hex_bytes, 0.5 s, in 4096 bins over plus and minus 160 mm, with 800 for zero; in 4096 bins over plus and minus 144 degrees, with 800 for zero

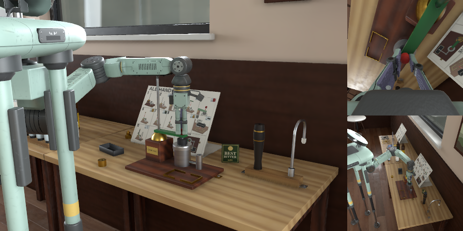R 27 362 1327, 0 100 0, 16 0 99, 20. Base. Camera 522, 0 23 97, 100 2 0

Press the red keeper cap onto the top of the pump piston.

8008027FA800800800AF6800800800
